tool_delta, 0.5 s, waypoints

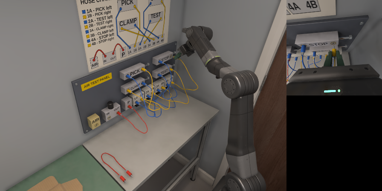R 206 480 1105, -46 75 47, 71 0 70, 13. Base. Camera 804, 0 57 82, 100 0 0

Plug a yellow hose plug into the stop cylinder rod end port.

R503499505500500500487 B500500500
